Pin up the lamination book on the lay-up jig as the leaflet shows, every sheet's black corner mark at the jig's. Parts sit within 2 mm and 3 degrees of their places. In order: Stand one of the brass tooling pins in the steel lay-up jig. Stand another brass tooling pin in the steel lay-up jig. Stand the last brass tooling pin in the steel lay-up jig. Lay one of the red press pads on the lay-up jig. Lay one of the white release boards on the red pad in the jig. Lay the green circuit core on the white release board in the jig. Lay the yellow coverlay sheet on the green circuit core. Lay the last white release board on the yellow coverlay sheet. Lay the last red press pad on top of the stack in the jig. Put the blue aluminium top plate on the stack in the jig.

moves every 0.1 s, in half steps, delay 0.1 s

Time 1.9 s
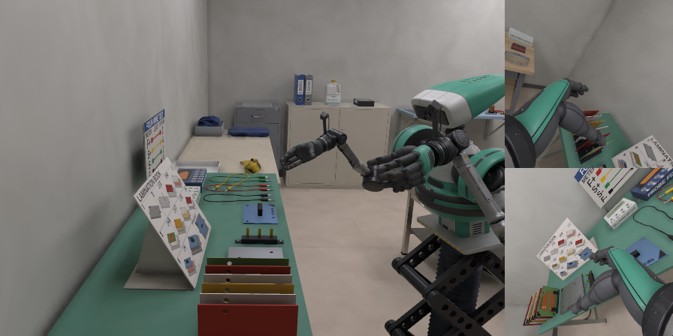C515 R548596626466521409412527539096t515488623i521606624m504606625r487607622l472604602e641634697 L574563477404528506509508599096t515512623i521394624m504394625r487393622l472396602e664619468

hold
R500496500 L502496500
R502486500e504478509 L502486500e485504513
R502472500e509458514 L502474500e477500522
R504460501500500502500e511444514 L504462501e479490526
R504454501e509438514 L504454501500500502500e481478525
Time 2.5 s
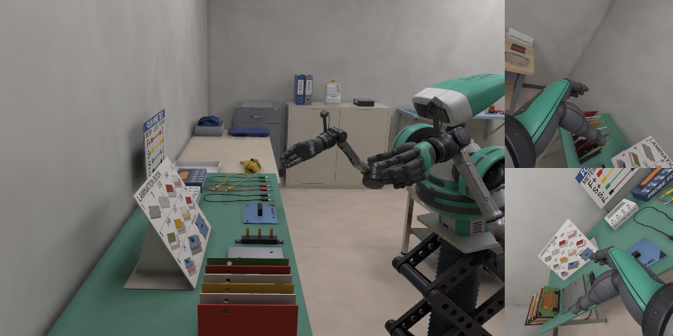C515 R548593626466521409412527539096t515488623i521606624m504606625r487607622l472604602e642630699 L574560477404528506509508599096t515512623i521394624m504394625r487393622l472396602e662619470

R502448500e505432515 L502446500e477470524
R500448500e504436511 L500448500e479468522
R500454500e504440509 L500454500e484466521
R500460500e507448505 L500460500e492468519
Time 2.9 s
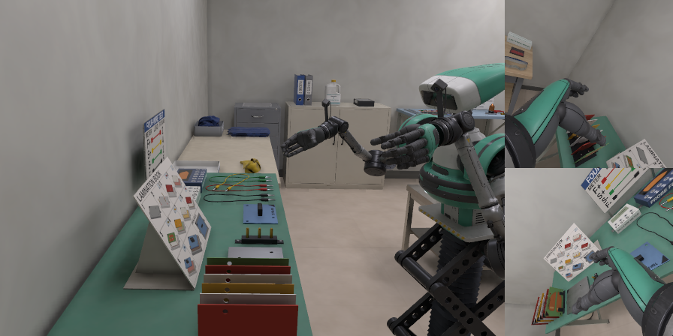C515 R549583626466521408412526539096t515488623i521606624m504606625r487607622l472604602e643617702 L575549477404527506509509599096t515512623i521394624m504394625r487393622l472396602e657613475

R500460502e507448505 L500460500e495468517
R500460500e506450503 L500462500e497468518
R500460500e505448505 L500460500e495466517
R500460500e505448505 L498462500e495466517
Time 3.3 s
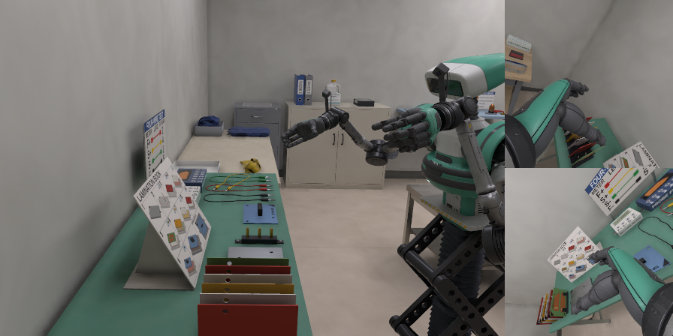C515 R549573626466521408412526539096t515488623i521606624m504606625r487607622l472604602e644603703 L575539478404527506509509599096t515512623i521394624m504394625r487393622l472396602e655605479

R500460500e505448505 L498460500e490466518
R498460500e504450503 L500460500e492466519
R498458500e504448503 L500458500e493464517
R500458500e503448505 L500458500e493464517
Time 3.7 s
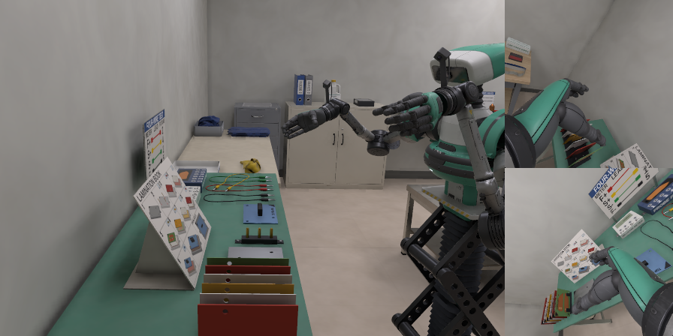C515 R549565626466521408412527539096t515488623i521606624m504606625r487607622l472604602e645592704 L575531477404527506509509599096t515512623i521394624m504394625r487393622l472396602e654598483

R500460500e505450505 L498462500500500498500e493466517
R500464500e506452503 L498464500e494466519
R500462500e506448503 L498462500e494466521
R500458502e503446505 L500458500e491466523
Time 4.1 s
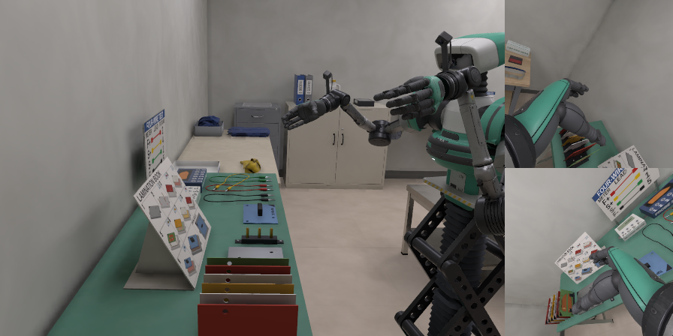C515 R549556625466521408412526539096t515488623i521606624m504606625r487607622l472604602e646582705 L574523477404528506509508599096t515512623i521394624m504394625r487393622l472396602e652590487

R500458502e503446505 L500458500e489466522
R500460500e503446505 L500460500e487468526
R498466498500500498500e503446505 L498464500e488472530
R498472500e507452505 L498474500e491478533
